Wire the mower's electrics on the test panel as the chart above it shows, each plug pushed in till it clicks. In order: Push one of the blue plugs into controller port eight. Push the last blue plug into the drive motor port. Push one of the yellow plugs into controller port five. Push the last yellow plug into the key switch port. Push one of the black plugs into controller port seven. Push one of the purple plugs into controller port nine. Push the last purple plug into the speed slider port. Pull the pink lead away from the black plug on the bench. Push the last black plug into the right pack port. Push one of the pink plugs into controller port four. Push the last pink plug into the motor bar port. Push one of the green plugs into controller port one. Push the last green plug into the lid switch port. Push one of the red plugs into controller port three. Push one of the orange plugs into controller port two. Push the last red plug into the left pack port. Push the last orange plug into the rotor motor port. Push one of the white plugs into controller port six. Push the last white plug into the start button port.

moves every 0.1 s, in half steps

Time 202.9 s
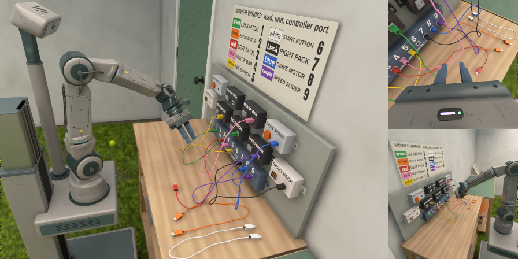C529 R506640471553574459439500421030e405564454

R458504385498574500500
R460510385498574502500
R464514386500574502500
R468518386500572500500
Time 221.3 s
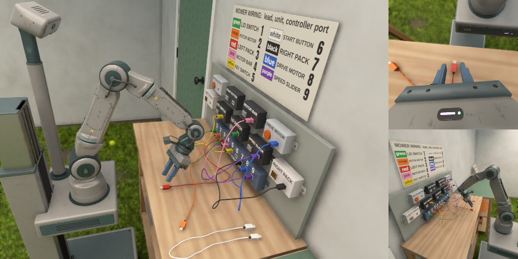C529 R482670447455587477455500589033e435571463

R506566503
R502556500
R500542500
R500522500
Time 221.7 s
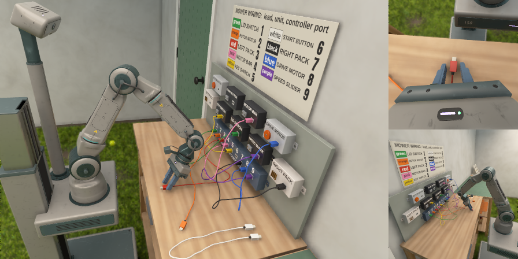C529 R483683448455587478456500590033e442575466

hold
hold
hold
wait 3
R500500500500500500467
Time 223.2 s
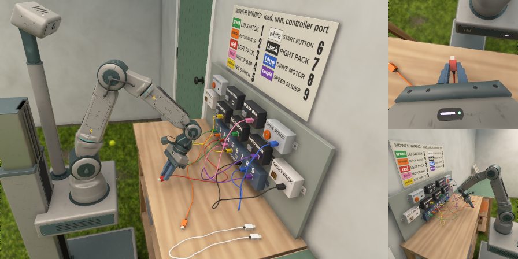C529 R480671448457587476452500588017e433570463

R466400540500448502500
R470414556498434502500
R474430569500428500500
R481444578500428500500
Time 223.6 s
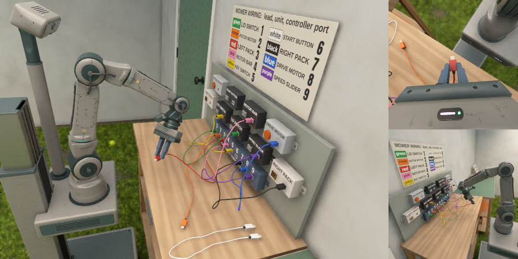C529 R474653459471587460420500560017e415565459

R484452587500430502500
R489458591500430502500
R493464596502430500500
R496470600502430500500
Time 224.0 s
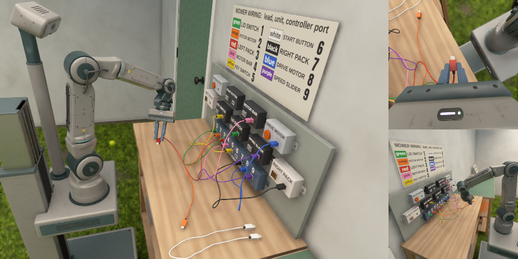C529 R471643480496587451400500507017e408564458

R501474605500430500500
R505478608500430500500
R509480608500430500500
R513482609502430500500
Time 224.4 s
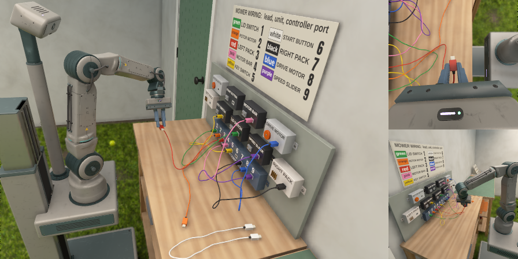C529 R472639499518587453407500464017e408564461

R517486611502430500500
R520488614502428500500
R526490615500428498500
R530492613502430498500
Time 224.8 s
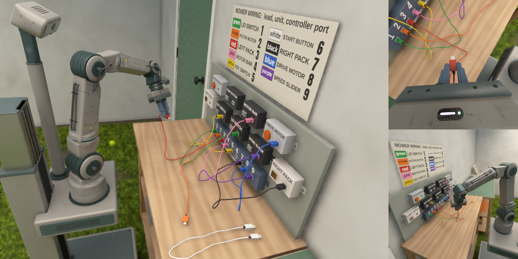C529 R476636525540587470441500419017e410566467

R537494612502430500500
R543496611502428500500
R551498610502428500500
R562500608502430498500
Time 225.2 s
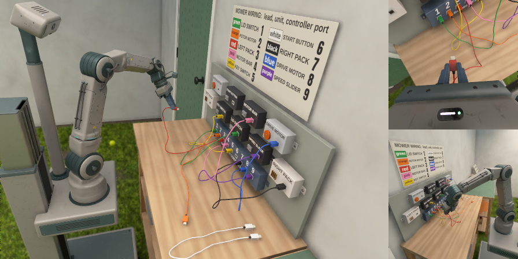C529 R485635548549587493487500401017e415568475

R572502605502430498500
R585506599502440498500
R601508587502456500500
R611512572502474500500
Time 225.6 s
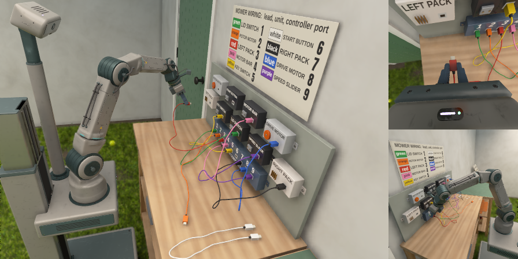C529 R503636568548587512525500403017e427574484

R617512557
R606510539502496498500
R585508524
R555504512
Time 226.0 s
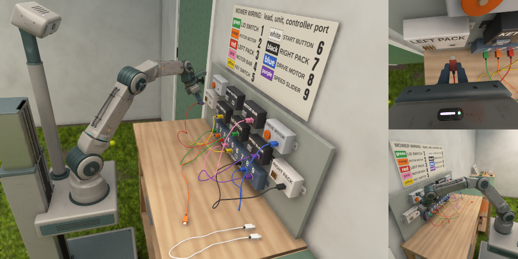C529 R522638576547587514528501404017e442585495

R526502504
R508500499500502500500
hold
hold
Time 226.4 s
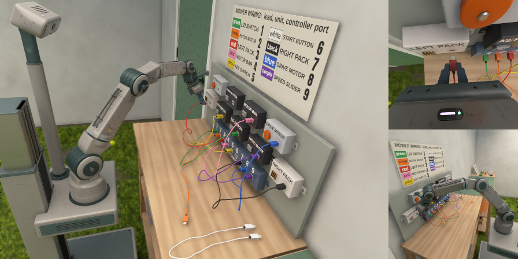C529 R524638576548587514528501404017e444587497

hold
hold
hold
hold
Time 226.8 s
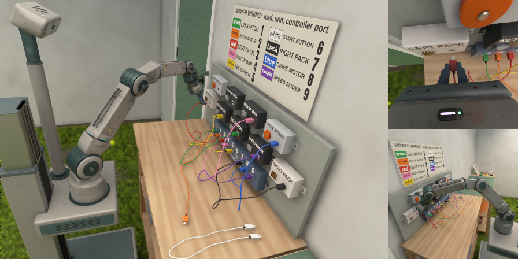C529 R524638576548587514528501404017e444587497

hold
hold
hold
R504494501
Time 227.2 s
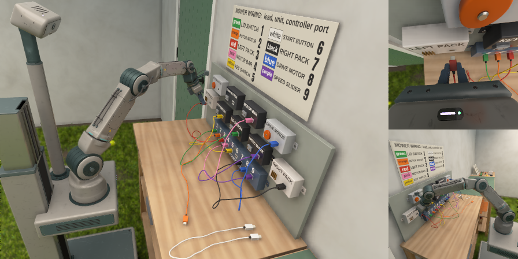C529 R524638576548587514527501404017e444587497

R506490501
R508492501
R510496501
R512502504
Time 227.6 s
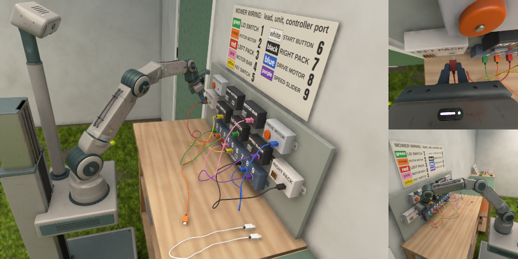C529 R525637576548587514527501404017e445588497

R512504504
R510506503
R510504501
R510504501
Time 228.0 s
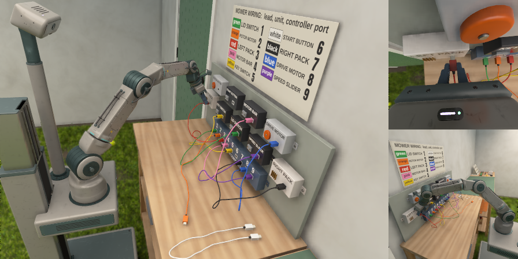C529 R528638577547587514528501404017e447590499

R512504502
R514504504
R516504504
R518504505
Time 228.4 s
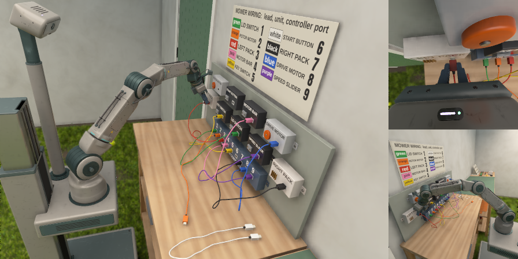C529 R529638577547587514527501404017e448592500

R522504503
R526504504
R529504506
R531504506
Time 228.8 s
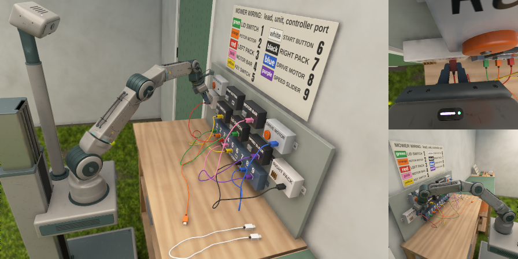C529 R530638578545588513528501404017e449594501

R504502501500500500500 B500500500
hold
hold
R504502501
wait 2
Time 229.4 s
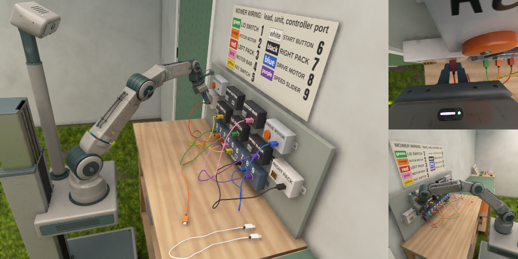C529 R530638578545588514528501404017e449594501

R502500500500500500500
hold
hold
hold
R500500500
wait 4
R500500500500500500513
hold
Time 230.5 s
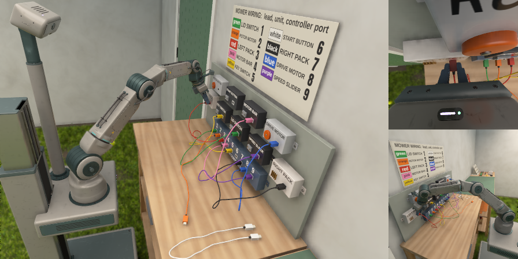C529 R530638578545588514528501404025e449594501

hold
hold
R490492497
R473476492
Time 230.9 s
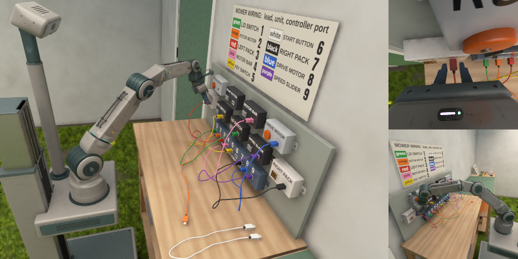C529 R529638578545588514528501404030e449593500

R447460476500502498500
R424452453500506498500
R414456425500518498500
R417472399500536498500
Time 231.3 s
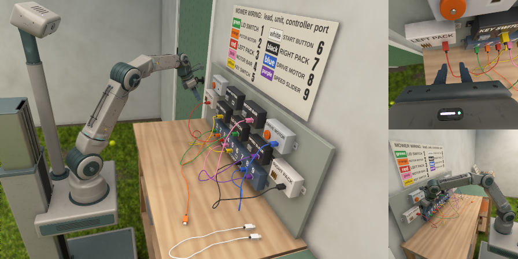C529 R516629569547587512523501403030e437580491

R430490383501550496500
R441500372499554494500
R452506366499552494500
R459510363499550496500
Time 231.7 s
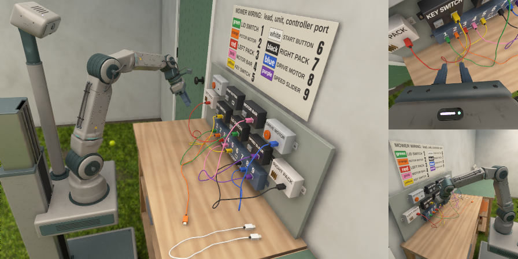C529 R502629541552585493484501401030e421569477

R463512361499550496500
R467512362497548495500
R473514361497546495500
R480516360496544497500
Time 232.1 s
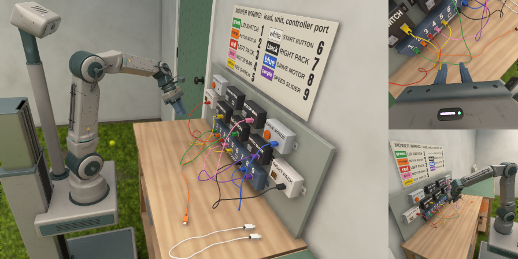C529 R496631513550583475453502412030e410565464

R484518358496544497500
R488520359494542497500
R490520359494542497500
R493520362496542497500
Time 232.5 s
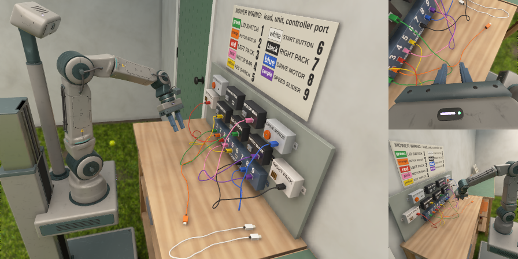C529 R493635484542581459429501429030e404564455

R495522362496540497500
R499524363494540497500
R503526363494538499500
R507528366494538499500
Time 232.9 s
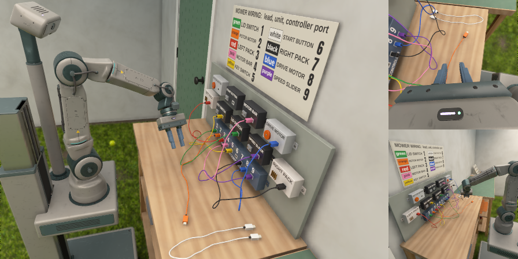C529 R494640456530579447413500451030e401564451

R509532366496538497500
R513534368496540497500
R516536371494540499500
R520540374494538499500
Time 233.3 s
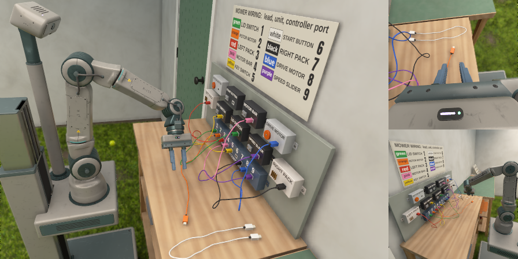C529 R496648429514577438403500477030e408564453

R523548380494538499500
R526558387494540499500
R529562409494536499500
R526560443496524499500
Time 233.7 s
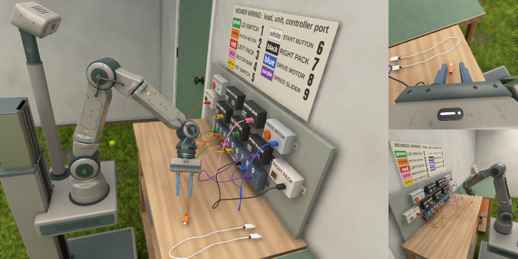C529 R501658409499575434400500501030e427568457

R518546472498512500500
R509524491
hold
hold
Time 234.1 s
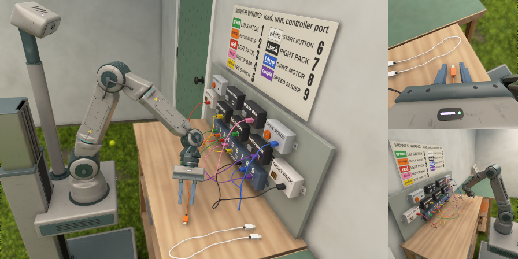C529 R503664405495574433400500507030e435571459

hold
hold
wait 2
R502522502
R506546503
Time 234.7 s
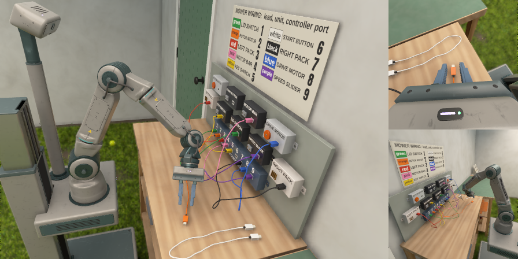C529 R503667406496574433400500507030e435571459

R508568503500502500500
R504572503
R500564502
R500546502
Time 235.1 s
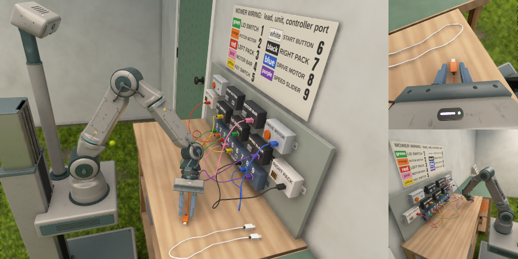C529 R504679406495574433400500508030e445576462

R502524500
R500508500
hold
hold
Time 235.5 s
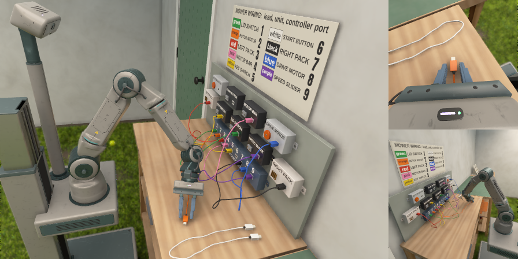C529 R504682406495574433400500507030e447577462

hold
hold
hold
R500500500500500500470
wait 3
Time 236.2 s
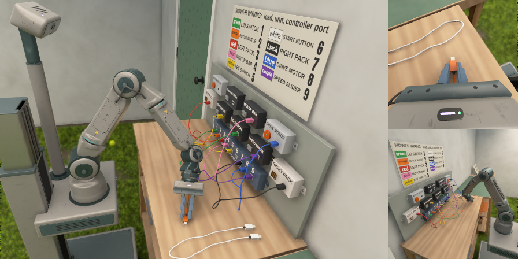C529 R504682406495574433400500507017e447577462

R500488500
R498468498
R492438501500498500500
R486410510500494500500
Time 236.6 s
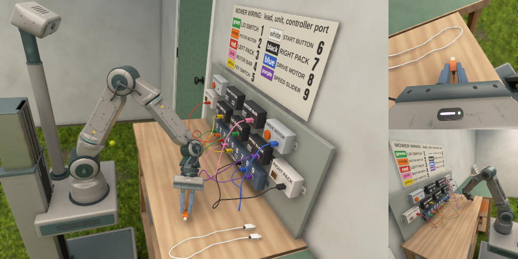C529 R503673406496575433400500506017e442574461

R482394528500484500500
R477392547500470500500
R475400565500460500500
R477408579498456500500
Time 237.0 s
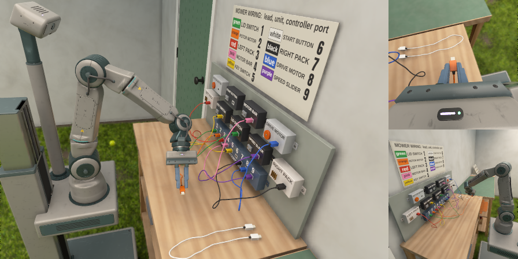C529 R498652417511575434401501484017e418566456

R477418592498454502500
R479428602500452502500
R481434608500450500500
R482440613500450500500
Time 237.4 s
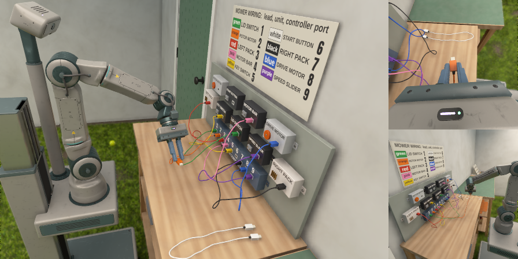C529 R494637438533574441413501451017e398564448

R483444617500450500500
R487450621500450502500
R490454624500450502500
R494456626502450500500
